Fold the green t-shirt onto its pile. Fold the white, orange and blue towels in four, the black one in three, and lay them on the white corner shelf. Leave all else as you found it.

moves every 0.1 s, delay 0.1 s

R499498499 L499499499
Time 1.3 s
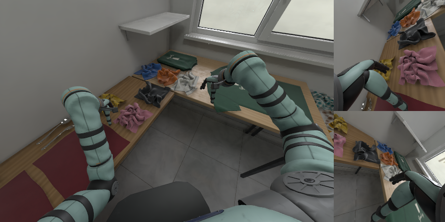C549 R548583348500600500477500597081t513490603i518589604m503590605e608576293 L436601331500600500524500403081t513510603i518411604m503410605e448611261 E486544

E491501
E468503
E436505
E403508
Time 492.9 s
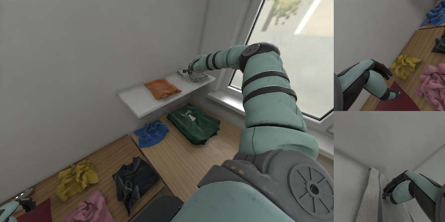C540 R541575439500590544500456590001t513533604i518547606m504547606e565522333 L392619262500600500547500411036t513485604i517436605m503437605e376559174 E460540

R508500504
R509500505t499497501e492500502
R509500505e489499503
R508500505e489500503
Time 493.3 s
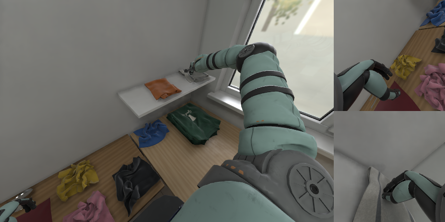C540 R544575441500590544500456590001t514533605i518547606m504547606e563523334 L392619262500600500547500412036t513485604i517436605m503437605e376559174 E460540

R509499505t498497500e489500503
R508499504e489500502
R506500503t498496500e491501502
R504499502
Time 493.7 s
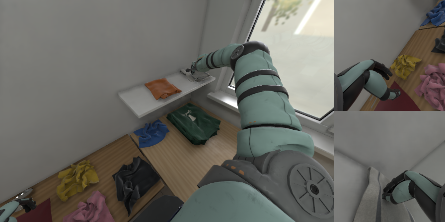C540 R546575443499590544500456590002t513533604i518547606m504547606e559522335 L392619262500600500547500412036t513485604i517436605m503437605e376559174 E460540

hold
hold
hold
R501493499 L505499502
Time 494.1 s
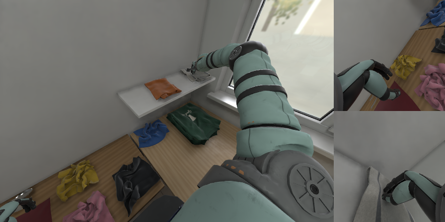C540 R547575443500590544500456590003t513531604i518547606m504547606e558522335 L392618262500600500547500412036t513485604i517436605m503437605e376559173 E460540

R501484497t498498501e510496496 L509499506500501500500
R500477491499499500500e518491492 L515499512500502500500
R499476486499498500500t500501500 L520499514500502500500
R499484489499498500500t501502500 L514499509
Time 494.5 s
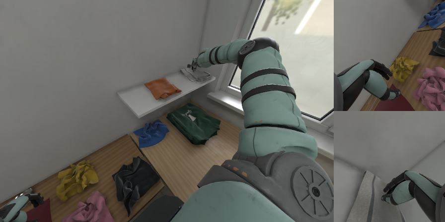C540 R546568441499590543500457590005t511529605i518547606m504547606e562520332 L397619266500600500545500411036t513485604i517436605m503437605e375562177 E460540

hold
Rt501502500
R499498498
hold
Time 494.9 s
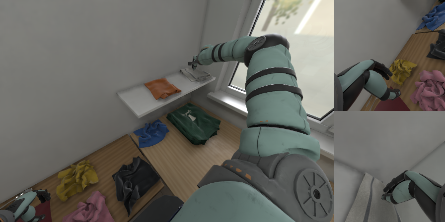C540 R546566439499591542498458591003t512532605i518547606m504547606e565518331 L399619268500600500544500410036t513485604i517436605m503437605e375565181 E460540

R500497496t500498500i500502500m500502500 L502499500
R500490482499498500500t500492500i500507500m500507500 L512499508500501500500
R499483467497496500500t500487500i500513500m500513500 L522498517500502500500
R498484459496495500500t500485500i500515500m500515500 L526498520500502500500
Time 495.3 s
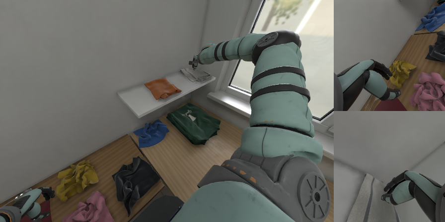C540 R546563434498591541497459591010t512528605i518551606m504551605e569516328 L403619271500600500543500410036t513485604i517436605m503437605e375567184 E460540

R498489456495495500500 L525498519501502500500
R496495456495493499500e557558490 L522499517501502500500
R493498457494490499500e546580498 L519500516501503501500
R496497458494490499500e527563495 L517500516501503501500
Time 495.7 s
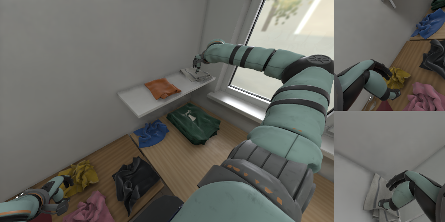C540 R544560416495593535487464593036t512515605i518564606m504564606e592528321 L413619280500600500541500409036t513485604i517436605m503437605e375574198 E460540

R497497456495490498500e517542491 L515500515501502500500
R497496454495490498500e514529488 L514501513501502500500
R497496454495490499500 L514501513502503500500
R497497455494489498500 L517502516502503500500
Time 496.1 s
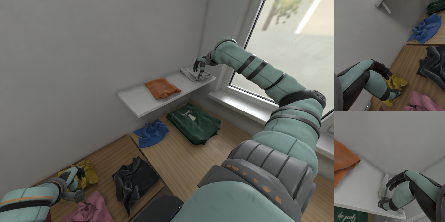C541 R542559397492596528473471592037t512515605i518564606m504564606e601549316 L420619286499600502537502407036t513485604i517436605m503437605e377577208 E460540

R497498456493489498500 L520503520501503501500
R496504459494489498500 L523505525501503501500
R495510462495490498500 L526507529502504500500
R495518466495491498500 L526508530503504500500e519509530
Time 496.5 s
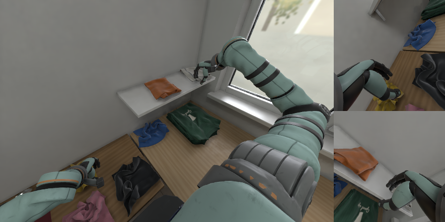C540 R540560379491598520457479588037t512515605i518564606m504564606e605556311 L430622297498600503532503405036t513485604i517436605m503437605e382582221 E460540

R495526470496492498500 L525510530503504500500e521507529
R494531476497492498500 L525512530502504500500
R494535482496492499500 L524513530502504500500
R495538488497494499500 L522512530502504500500
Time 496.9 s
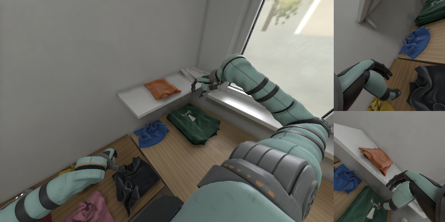C540 R537574367492599514446484583037t512515605i518564606m504564606e608565305 L441628311498600505527505404036t513485604i517436605m503437605e391587234 E460540

R495540493499496500500 L520511528502503500500
R496541495 L518510525502502500500
R497541495500498500500 L515510523502502500500
R497541495 L513510522502503500500
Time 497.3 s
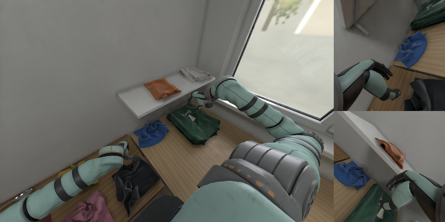C540 R535593364491599511442486580037t512515605i518564606m504564606e607577300 L450634324498600507522507403036t513485604i517436605m503437605e402589244 E460540

R497541496500498500500 L512510521502503500500e517498516
R496540496500498500500 L511511520501502500500
R494540496 L510512521501502500500
R490539499500499500500 L509513521
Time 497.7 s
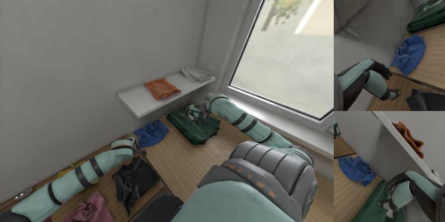C540 R534612363491599511440486578037t512515605i518564606m504564606e604589293 L456639334498600508519508402036t513485604i517436605m503437605e410589251 E460540

R486538502500498500500 L507513520500501499500
R482536506 L506513519500502499500
R480534508501499500500 L505513517
R480529508e477522504 L503513515500501500500e519493512
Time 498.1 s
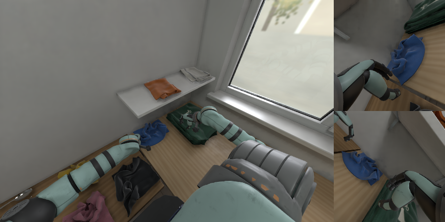C540 R527629366491599511438486577037t512515605i518564606m504564606e598600292 L459646343499600507516507402036t513485604i517436605m503437605e420589257 E460540

R481524508500499500500e478519505 L502511512e517489513
R485518506 L501507509e514491509
R489512504 L501504506e511494506
R494506501 L500501502
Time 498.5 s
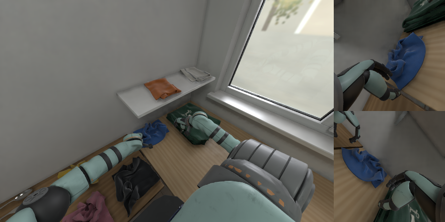C540 R519640369491599510437486576037t512515605i518564606m504564606e589608294 L460651349499600507516507401036t513485604i517436605m503437605e428585261 E460540

L500499499500501500500
hold
hold
R500498499
hold
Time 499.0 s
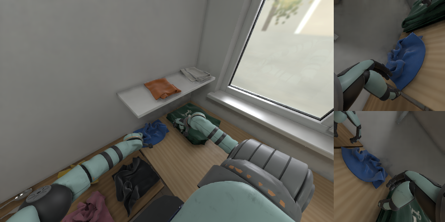C540 R518641370491599511437486576037t512515605i518564606m504564606e587609294 L461651349499600507515507401036t513485604i517436605m503437605e429585262 E460540

hold
R499498498
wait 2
R500498499
hold
R500500499e504496504 L500501499e503509497
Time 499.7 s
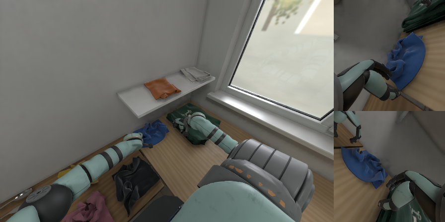C540 R518641370491599511437486576037t512515605i518564606m504564606e587609294 L461651349499600507515507401036t513485604i517436605m503437605e429585262 E460540

R500507498e512493509 L501508499e507530491
R500515498e515496513 L500515499e511546487
R500519499e514499514 L499520499e514551486
R500517499e512500514 L499518499e516548488
